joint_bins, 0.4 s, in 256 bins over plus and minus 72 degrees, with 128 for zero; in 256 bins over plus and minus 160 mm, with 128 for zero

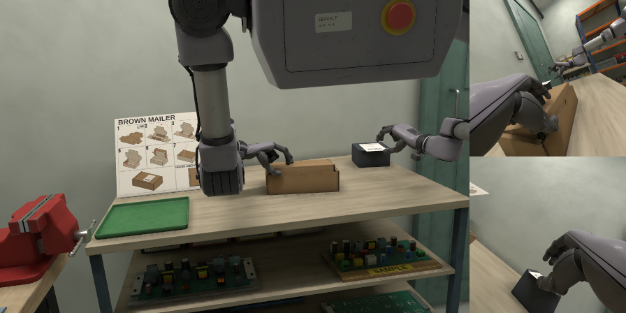R joints 11 31 71 133 -38 -105, 615 -334 959, 75 37 -55, 48 26 84, 31, tips 15 24 124, 23 70 126, 5 70 125, -11 40 66, -27 38 59. L joints 10 0 94 68 -79 -56, 485 50 938, 1 -60 -80, -43 72 -54, 38, tips 19 -30 122, 24 -85 125, 5 -80 124, -11 -40 66, -27 -38 59. Torso joints 556. Base. Camera -587 179 1268, 97 2 -25, 0 -100 -8

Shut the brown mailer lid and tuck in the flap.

130 126 132 113 125 138 84 128 128 128 128 128 128 128 128 128 128 128 128 128 128 128 130 129 130 128 127 131 189 130 109 134 128 129 128 128 126 129 128 128 128 128 128 128 129 128 128 128
